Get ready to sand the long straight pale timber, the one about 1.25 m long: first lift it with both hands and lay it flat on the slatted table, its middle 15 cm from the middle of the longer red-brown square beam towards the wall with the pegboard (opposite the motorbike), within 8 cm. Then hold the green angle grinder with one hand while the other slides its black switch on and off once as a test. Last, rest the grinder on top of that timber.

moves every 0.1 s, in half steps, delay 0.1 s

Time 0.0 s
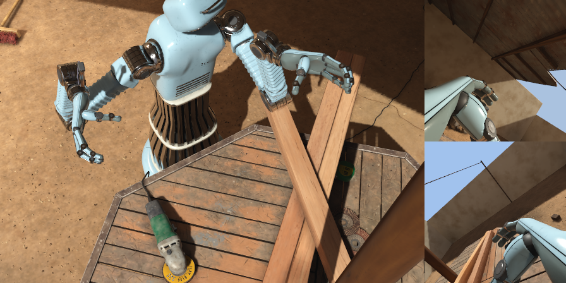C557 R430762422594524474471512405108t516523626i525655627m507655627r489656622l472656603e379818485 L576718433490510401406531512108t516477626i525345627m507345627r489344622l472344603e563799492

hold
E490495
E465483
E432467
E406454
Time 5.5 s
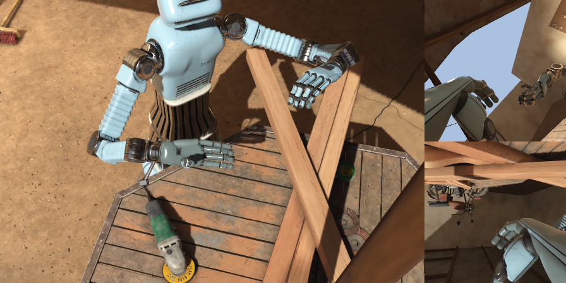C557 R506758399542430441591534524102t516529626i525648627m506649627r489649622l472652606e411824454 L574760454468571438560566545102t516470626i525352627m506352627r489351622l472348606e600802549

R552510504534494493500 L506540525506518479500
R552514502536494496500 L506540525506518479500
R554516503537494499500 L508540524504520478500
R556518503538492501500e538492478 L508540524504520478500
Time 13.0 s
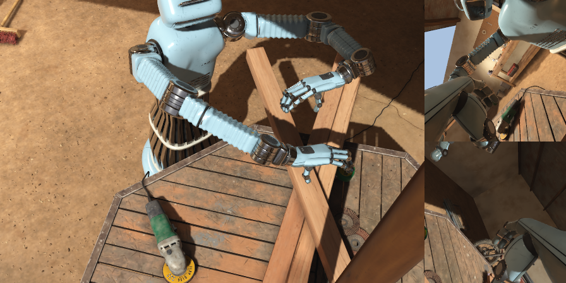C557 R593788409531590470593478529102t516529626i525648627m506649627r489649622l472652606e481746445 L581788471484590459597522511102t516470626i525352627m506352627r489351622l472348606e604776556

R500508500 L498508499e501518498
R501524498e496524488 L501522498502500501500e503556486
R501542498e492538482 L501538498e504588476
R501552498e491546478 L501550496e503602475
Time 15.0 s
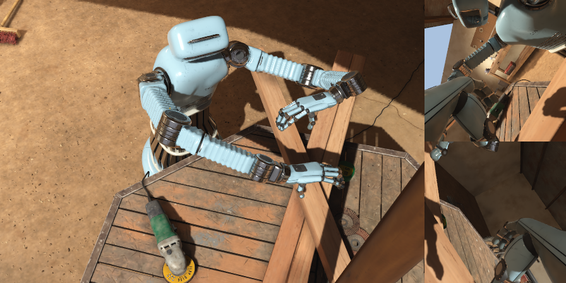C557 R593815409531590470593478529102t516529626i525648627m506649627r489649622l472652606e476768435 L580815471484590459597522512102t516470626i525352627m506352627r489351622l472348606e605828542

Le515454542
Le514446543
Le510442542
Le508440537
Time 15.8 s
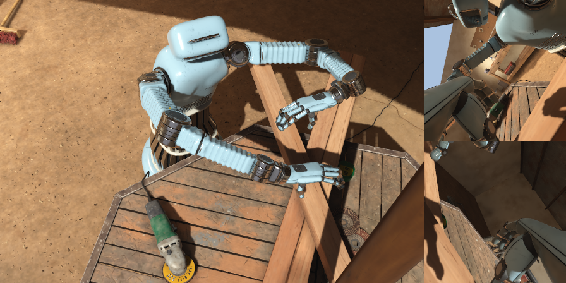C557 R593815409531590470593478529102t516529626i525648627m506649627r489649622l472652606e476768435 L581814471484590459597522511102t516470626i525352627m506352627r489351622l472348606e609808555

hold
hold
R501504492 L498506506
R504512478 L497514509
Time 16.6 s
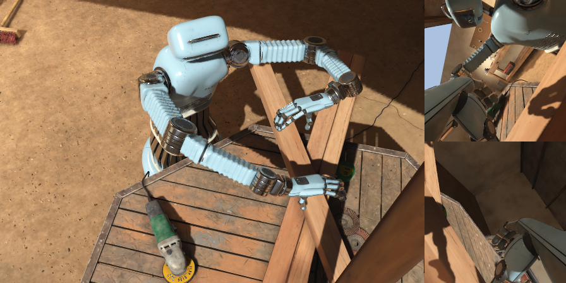C557 R594821399531590470593478530102t516529626i525648627m506649627r489649622l472652606e480776433 L580821475484590459597522512102t516470626i525352627m506352627r489351622l472348606e608810560

R508526454 L493528519
R504518472 L495518513
R503508486
L499502502
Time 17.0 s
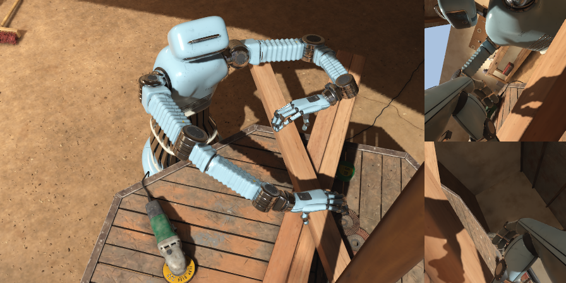C557 R596826391531590470593478530102t516529626i525648627m506649627r489649622l472652606e488787433 L579826479484590460597523511102t516470626i525352627m506352627r489351622l472348606e607812565

hold
hold
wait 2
R497512501 L499510502
R499526504 L499524504
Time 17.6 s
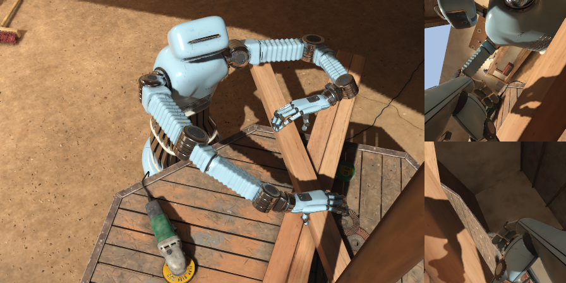C557 R596826390531590470593478529102t516529626i525648627m506649627r489649622l472652606e489787434 L579826479484590460597523511102t516470626i525352627m506352627r489351622l472348606e607812565

R499544504 L497542503
R499552504 L499552504
R499552504 L499550504
R499542502t500501502i500495500m500495500r500495500l500496501 L499542504t500499502i500505500m500505500r500505500l500504500e496510511
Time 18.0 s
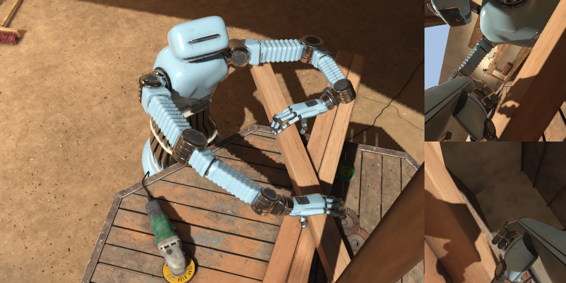C557 R596835391531590470593478529102t516529626i525648627m506649627r489649622l472652606e488791432 L578835479483590460597523511102t516470626i525352627m506352627r489351622l472348606e607816567

R499528502t500503502l500494500 L499530502t500497502l500505500e497506508
R499516502t500505500i500495500m500495500r500496500 L500518500t500495500i500505500m500505500r500505500l500504500
R499508502t500504501i500499500m500499500r500498500l500499499 L498508499t500496501i500501500m500501500r500502500
Rt500509501i500495502m500498501 Lt500492501i500505502m500502501
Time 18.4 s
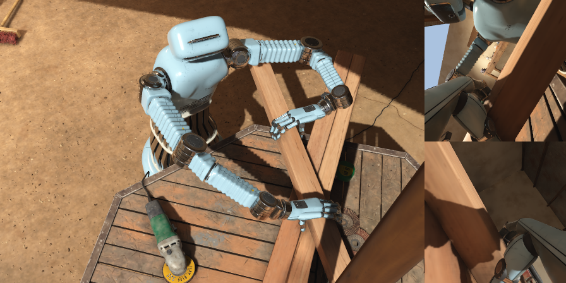C557 R596842391531590470593478529096t516531628i525643627m506644627r489644622l472646606e488795432 L578842480483590460597523511095t516468628i525357627m506356627r489356622l472354606e606819568

Rt500514501i500492502m500496501 Lt500497500i500502500m500501500
R500500500i500492502r500495500l500495500 Lt500496501i500505501m500504501r500506500l500507500
Rt501513500i499491501m500495500 Lt500504499i500503499m500505500r500505500l500505500
Rt501512500i499490501m500496500 Lt500505498i500504500m500505500r500505500l500504499
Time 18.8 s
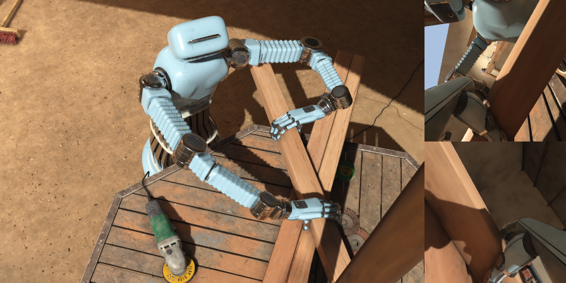C557 R596842391531590470593478529080t516542629i525638629m506640628r489642622l472645606e488796432 L578842480484590460597523511087t516463629i525360628m506359627r489358622l473356607e606819568

Rr500496501 L500500500i500504500m500504500r500505500l500504499
Rt500516501i500485501m500492500l500495500 Li500504500m500505500r500505500l500505500
Li500504500m500505500r500505500l500505500
Ri499485500l500496500 L500498500500498500500i500499500m500505500r500500501l500505500
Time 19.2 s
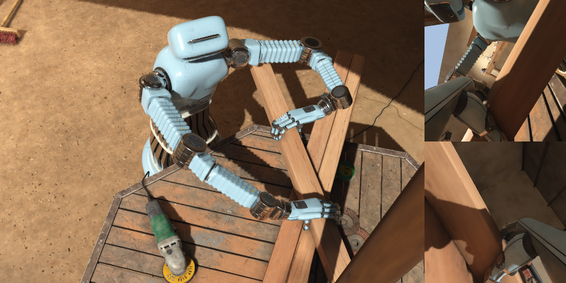C557 R596842391531590470593478529078t516544629i525638628m506638628r489640622l472640606e488796432 L578842480483590460597523511086t516468627i525365628m506365628r489365622l473363606e606819568

Rm500492500 Lt500495501i500502500m500501500r500501500l500503500
Lt500489502i500507501m500503500r500502500
Lt500482502i499513500m500505499r500503500
Lt500483501i499513500m500507499r500504500
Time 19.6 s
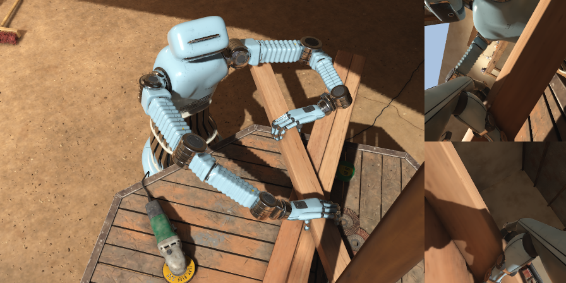C557 R596842391531590470593478529076t516545629i524637628m506638628r489639622l472636606e488796432 L578842479484590460597523512081t516464628i525367628m506367628r489366622l473368606e606819568

Li499513500m500508500l500501500
Li499514500
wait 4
L497498501
hold
hold
R500492500 L497494501
R500484500 L497490501498500499500
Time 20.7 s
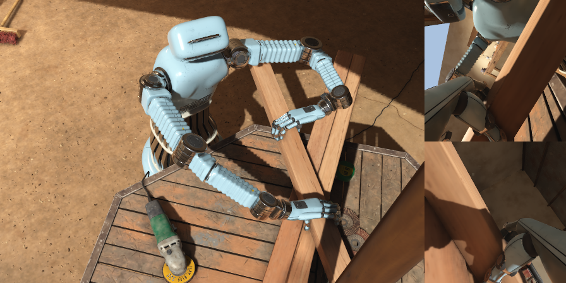C557 R596842391531590470593478529076t516545629i524637628m506638628r489639623l472636606e487795432 L578842480484590460597523512079t516462628i524367628m506367628r489365622l473368606e606819568

R499472502497500497500 L497482501496500499500
R499458502495500496500 L497474501
R497452501 L497470503496498499500
R496454505497500497500 L496472505
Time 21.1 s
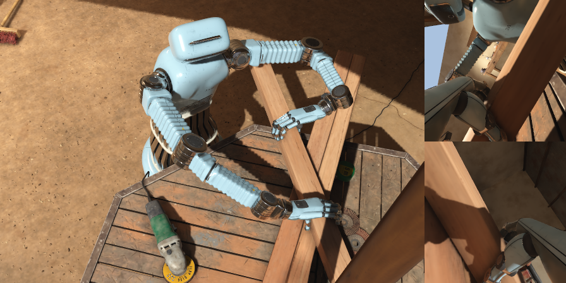C557 R597840391531589468593479530076t517545629i525636628m507637628r489639623l472636606e487794431 L579841479484590459597522511079t517462628i525367628m507367628r489366622l473368606e606818568

R491460507
L497486503497500501500
hold
L496486505
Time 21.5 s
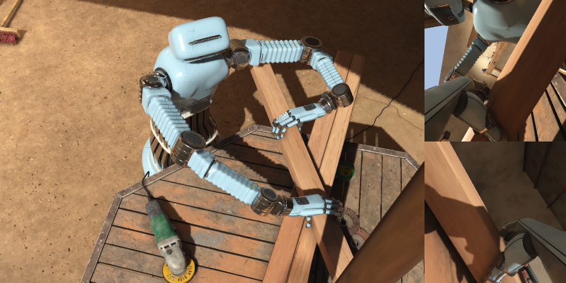C557 R596836391531589467593479530076t516545629i525636628m507637628r489639623l472636606e486791432 L578840479484589457597522510079t517462628i525367628m507367628r489365622l473368606e606818568

hold
R494482511 L496486511
R491478518 L496488518498500499500
R487474529497502497500 L493488530496500499500e493498525
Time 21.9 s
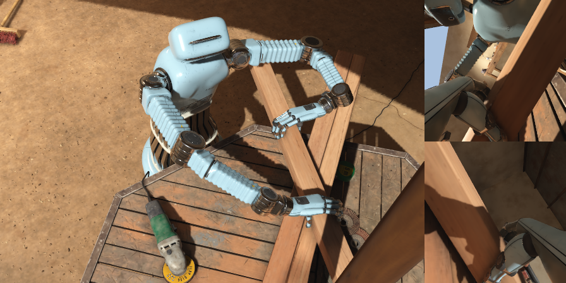C557 R596836392531589467593479530076t517545629i525636628m507637628r489639623l472636606e486790432 L579839480484589457597522510079t517462628i525367628m507367628r489365622l473368606e606818569

R484470539495502496500 L492488540496500499500e490506535
R480466554494502498500 L488480555494502500500e485510546
R475466563494504498500 L489484564494502500500e480524550
R471464568493504495500 L489488571492504499500e476522555
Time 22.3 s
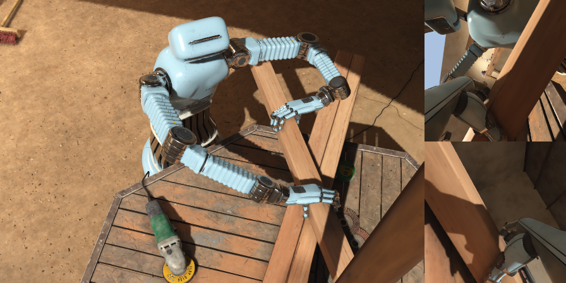C557 R594833400531587463593479529076t517545629i525636628m507637628r489639623l472636606e479783430 L577839488484587454597522508079t517462628i525367628m507367628r489366622l473368606e604819576

R470464570493504495500 L487496572492504499500e473518556
R468468571492504497500 L485498571494506500500e471516555
R462474569494506498500 L485496569494506500500e471516549
R454478566496508499500 L484494567496508501500e473512544
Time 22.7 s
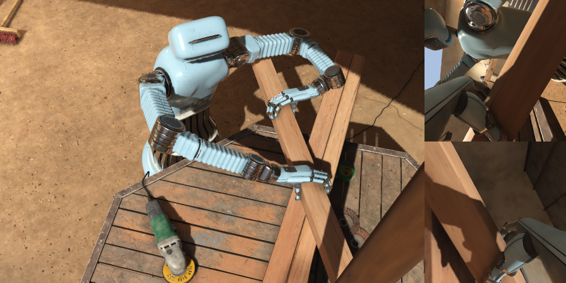C557 R588829415531585457594479527076t517545629i525636628m507637628r489639623l472636606e470771432 L575840503483585450598521503079t517462628i525367628m507367628r489366622l473368606e598825588

R448482562498510499500 L481492563497510501500e476510536
R438482552499512497500 L480490554500512500500e483508524
R430484540501514498500 L479490541500516500500e492504510
R422486521500516500500 L476490519500516500500e504496495
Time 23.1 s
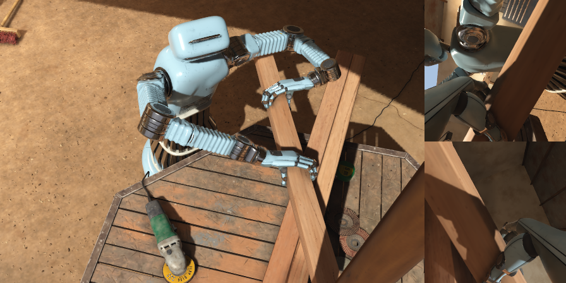C557 R576828426528584453596479519076t517545629i525636628m507637628r489639623l472636606e463760436 L572841515479584450598520494079t517462628i525367628m507367628r489365622l473368606e592828596

R418486504500518500500 L476488502501518503500e516490480
R418486485500518500500 L477488481501518503500e526486463
R424488468500518500500 L480488463500516500500e533480450
R433488456500516500500e434518493 L480488450500514500500e537482439
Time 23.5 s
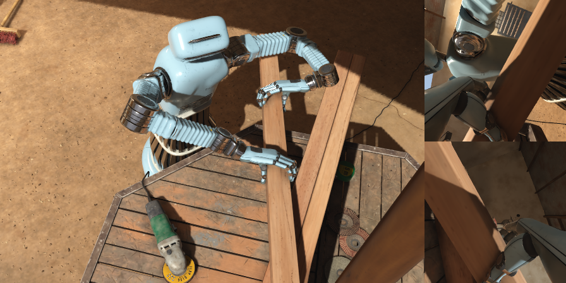C557 R559828425521584450598479505076t517545629i525636628m507637628r489639623l472636606e452754438 L566841514472584453596521480079t517462628i525367628m507367628r489366622l473368606e595827592

R439488450500514500500 L483488443500512500500e534488429
R445488446500512500500e441528493 L484488439500510500500e529500426
R452488446499510497500e451524495 L488490440499510502500e524512422
R456494446499510497500e462518499 L488496438499508502500e518518421
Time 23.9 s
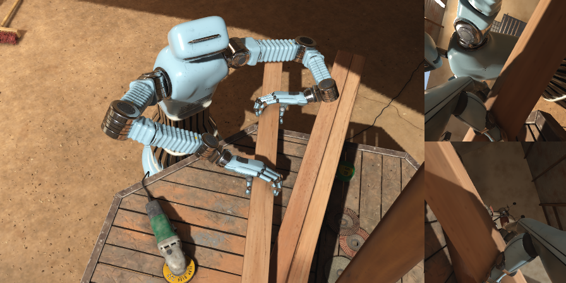C557 R546828413515584448598480495076t517545629i525636628m507637628r489639623l472636606e437759437 L563841500467584457593521470079t517462628i525367628m507367628r489366622l473368606e602825577

R458500446501510498500e471516498 L488500438500506500500e514518422
R462508448501508498500e474522495 L488504440501506498500e507518424
R464516448503508499500e480528491 L489504443501506498500e502518424
R466524447503508497500e483534489 L491506443503506499500e501508428
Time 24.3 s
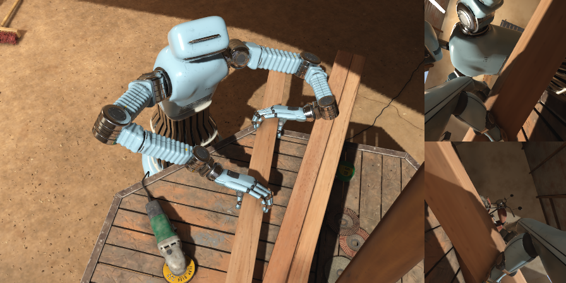C557 R538832400512584448597480489076t517545629i525636628m507637628r489639623l472636606e430764436 L560844486465585460591521464079t517462628i525367628m507367628r489366622l473368606e605830559

R466528447506508496500e485536488 L491508443504504499500e499502427
R468526448506506496500e487536489 L491506443505504498500e494500428
R468522448506506496500e489536490 L491504443505504498500e491500426
R471520447505506498500e491532490 L490500441505504498500e487498425
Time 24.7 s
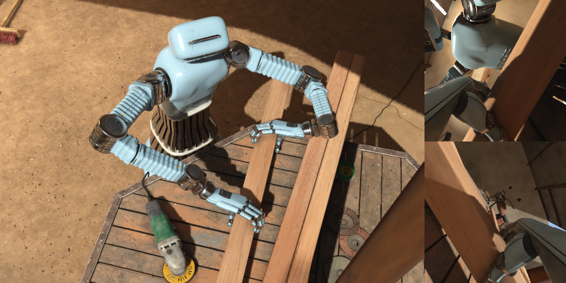C557 R531841387510587451596479483076t517545629i525636628m507637628r489639623l472636606e426772433 L558849473464587466589522461079t517462628i525367628m507367628r489366622l473368606e604833542

R471516445505506498500e497528490 L490500441504504495500e483496425
R473512445504506499500e503522491 L490496441501502492500e482490427
R473508445506506502500e510516491 L490496441500502489500e479484429
R474506444506506502500e514514490 L488494438500502489500e477480430
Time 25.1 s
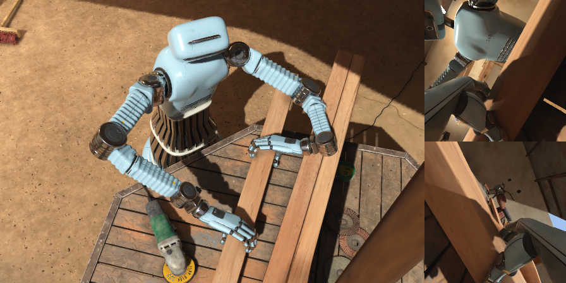C557 R525849374507589455596481478075t517545629i525636628m507637628r489638623l472636606e425779431 L556852458466589470588520458079t517462628i525367628m507367628r489366622l473368606e599833525

R476504442504506501500e519514490 L488494438500502489500e473476428
R478504443503506503500 L488496438499502491500e470474431
R481502446505504504500 L489496443497502490500e468472437
R482504455505504504500e526518488 L492498452496500488500e472476449
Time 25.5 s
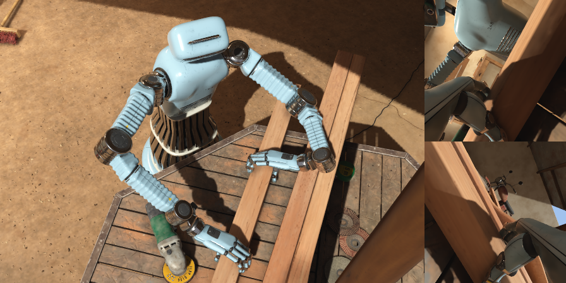C557 R520854360503591459595485473076t517545629i525637628m507637628r489638623l472636606e429782429 L554854444470591473588516455079t517462628i525367628m507367628r489366622l473368606e593829508

R488502464502504505500e521522490 L493500461496500488500e475478459
R488506474e519520490 L495502473e479484469
R491506484e513516494 L495502483e486492480
R493506495e508514495 L498500495e497498490
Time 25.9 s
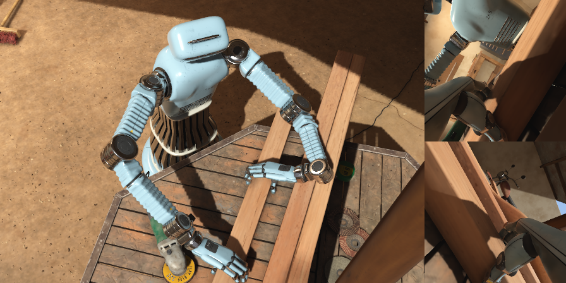C557 R518858352500592461595488472076t517545629i525637628m507637628r489638623l472636606e433787426 L552858435474593472588511454079t517462628i525367628m507367628r489366622l473368606e586825498

R496508501e506512496 L500498500e501500498
R496510501e505510498 L499500502e504502501
R495510502e503510497 L499502502e506502502
Rt501515500r500497500e501512498 Le506500502
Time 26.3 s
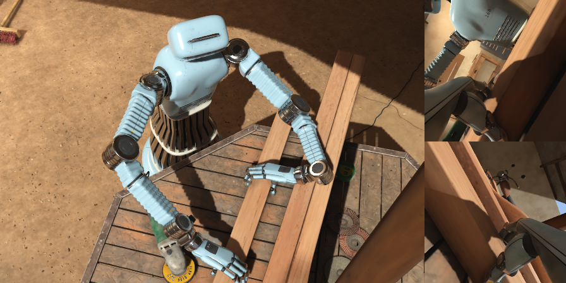C557 R518858351500592461595488472075t516545629i525637628m507637628r489638623l472636606e434789426 L552859434473592471588511454079t517462628i524366628m506367628r489367622l473368606e584825496

hold
hold
hold
R494516500t501507500i500493501m500496500r500498500 L498506499500500494500t500492501i500507501m500503500r500502500
R494512500t500499500i500499500m500499500r500499500 L498502499t500501500i500500501m500501500r500500501
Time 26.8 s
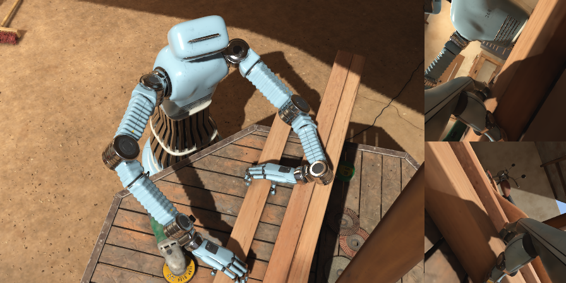C557 R518858351500592461595488471076t516545629i525637628m507637628r489638623l472636606e434789426 L552859434473592472588512454079t517462628i524366628m506367628r489367622l473368606e584825496

R494508500t500499501i500502500m500502500r500502500l500502500 L498498499t500501502i500498500m500498500r500498500l500498500
R496504501t500501499i500504500m500504500r500504500l500504500 L497496501t500500501i500496500m500496500r500496500l500495500
R495494502t500494499i500509500m500510500r500510500l500512500 L499490502t499510499i500488500m500485500r500488499l500486500
R498484506t500484497i500510500m500511500r500509500l500515499 L504484506t499515496i500488499r500489500l500484501
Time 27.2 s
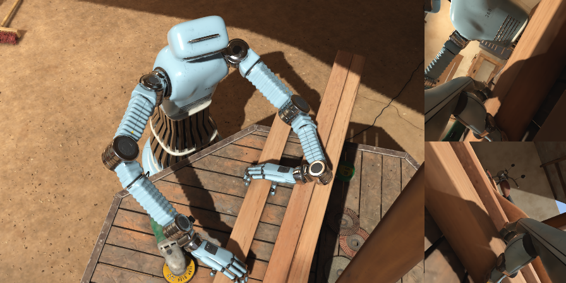C557 R517858351500592461595488471081t516543629i525642628m507641628r489642623l472639606e434789426 L552858434475593472588510454084t518464629i525362628m507363628r489363622l472364606e584825496

R504476508t501487498i500507500m500506500l501508501 L504480508499500497500t499514496i500492499m500492499r500490500l500486499
R505474510501500503500t500493499i500501500l501500502 L502480507499500497500t499502498l500494499
R507456515504498508500t500497499m500499499l500500501 L503472510498500495500t500495500l500499500
R510436521502496511500l500501499 L505458515498500495500
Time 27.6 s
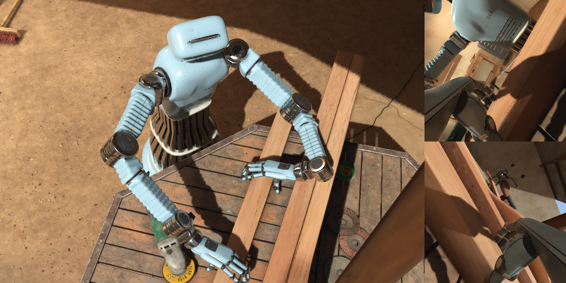C557 R518853352499592462595489471102t516530627i525649628m507649628r489649623l473650607e434785427 L552854435477593471588508454107t516476626i525352627m507352627r489351622l472347605e585824497

R507430528498488512500 L506450517498498495500
R502442535495480513500t500499499 L505450515499496497500t500500499
R496454535493474514500 L504454508499494502500
R493462536490468516500t500501500 L504458501498490506500
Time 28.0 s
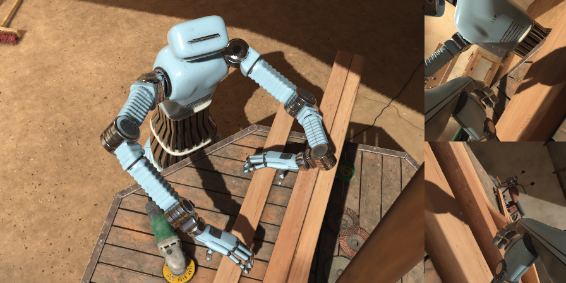C557 R519840358495591459598498482103t516529627i525648628m507649627r489649623l472652606e436771431 L554844438480593469590504456102t517471626i525352627m507352627r489351622l472348606e589820500

R487466536488466515500 L503464499498488510500
R483466534486468516500e471494511 L503466497499486515500
R482468532486468516500e472494511 L502466494499484515500
R478470530486470516500e477492511 L502468494499484515500
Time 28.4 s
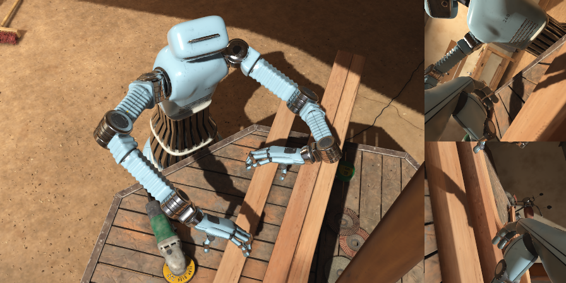C557 R516832366496586449599509507102t516530627i525648628m507649627r489649623l472652606e431768433 L555836437476591466593511465103t517471626i525352627m507352627r489351622l472348606e592820503

R475472527486470516500e475496510 L503468497499486515500e513500517
R472474524485470518500e475500510 L503468497499486515500
R467474520482470519500 L504468495499484515500
R463476519482472519500 L504468495499484515500
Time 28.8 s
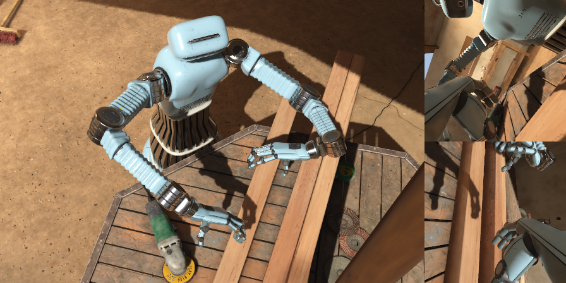C557 R511826371498579438593524527102t516530627i525648628m507649627r489649623l472652606e426767436 L555829436470588462595521476103t517471626i525352627m507352627r489351622l472348606e594820506

R462478516483472517500 L503468497499484515500
R461478513482472519500 L501468496499484515500
R460480511480472518500 L502468494499486515500
R458482510480472518500 L503468497497486514500
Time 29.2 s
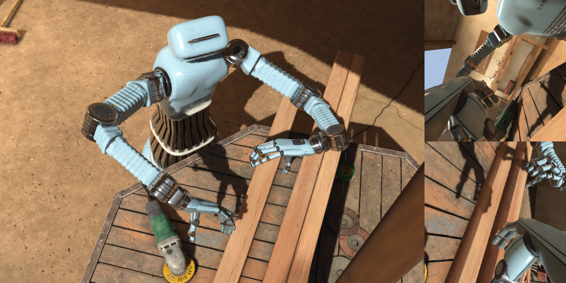C557 R502821373503569428581541542102t516530627i525648628m507649627r489649623l472652606e421766439 L555821434466584458594532487103t517471626i525352627m507352627r489351622l472348606e596821510

R455484507482474519500 L503470497497484514500
R455484507482474519500 L501468496499484515500
R453486506482472519500 L500468494499486515500
R452488504482472519500 L499468491499486515500e508504518
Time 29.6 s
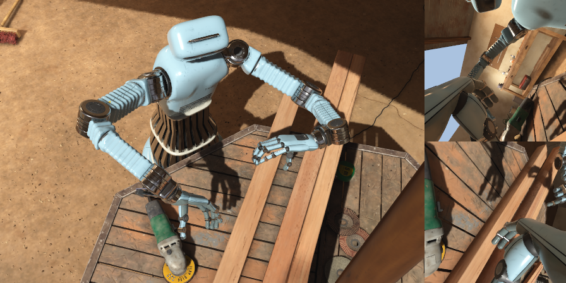C557 R493817375510559420564558550102t516530627i525648628m507649627r489649623l472652606e415766442 L556814433462580453591541498103t517471626i525352627m507352627r489351622l472348606e598823514

R451490501484472520500 L495466490499484515500e507502515
R452490502484472520500 L492466486499484515500
R452490502485470518500 L489464483497484514500
R452494502485470518500 L486466480499484515500
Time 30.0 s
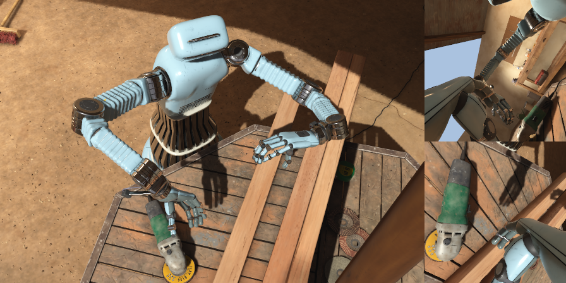C557 R483814375521551416543572554102t516530627i525648628m507649627r489649623l472652606e411766444 L555807430460576448586551508103t517471626i525352627m507352627r489351622l472348606e599824517

R452496502485470518500 L484464479499484515500
R454496504487470519500 L484464479497486514500
R456496503487470519500 L482464479497486514500
R457498501487470519500 L484464479499484515500
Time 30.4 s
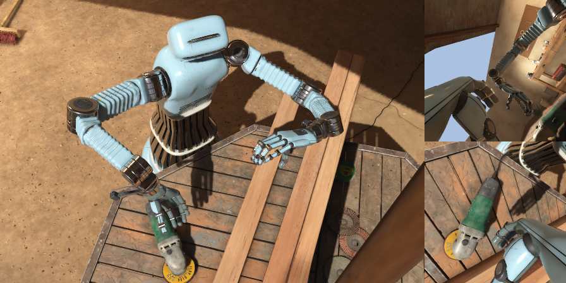C557 R473813376534545418520582554102t516530627i525648628m507649627r489649623l472652606e406768446 L551799425458571443578560517103t517471626i525352627m507352627r489351622l472348606e598825517

R458500504489470517500 L486468480500486513500
R460500505489470517500 L487472483498488512500
R463502503489468517500 L490480488497490508500e503498503
R465504502489468517500 L496488494498494506500
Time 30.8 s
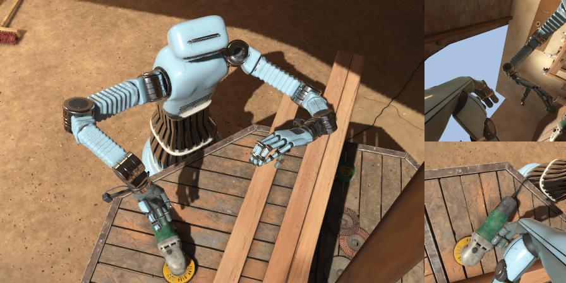C557 R464813376547544423496588548102t516530627i525648628m507649627r489649623l472652606e402771448 L548792420458567439571567524103t517471626i525352627m507352627r489351622l472348606e598826516

R469504504489468517500 L498492499
R471506502492468516500
R476508502492468516500
R480510503492468516500
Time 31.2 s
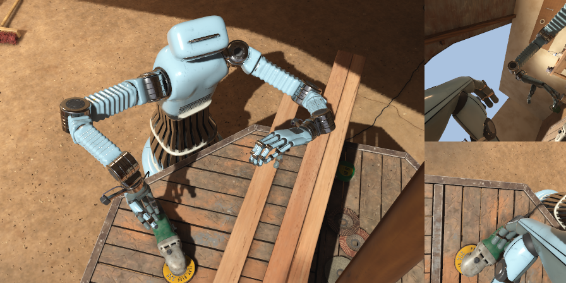C557 R458815377560545434474589538102t516530627i525648628m507649627r489649623l472652606e400773450 L548791419458566438569568525103t517471626i525352627m507352627r489351622l472348606e598825516

R482510502492468516500
R487510502492468516500
R492512499490466516500
R494514498490466516500
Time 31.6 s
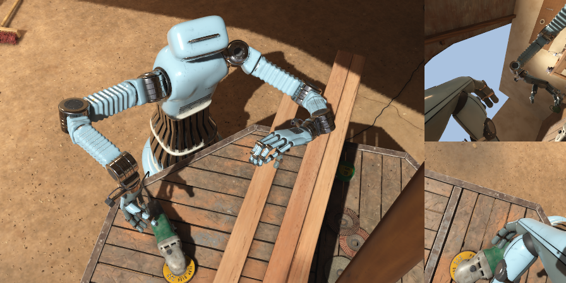C557 R455817378569550448455586523102t516530627i525648628m507649627r489649623l472652606e398774451 L548791419458566438569568525103t517471626i525352627m507352627r489351622l472348606e598826516

R498516499493468514500
R503518499493468514500
R505518498491466514500
R507520498491466514500
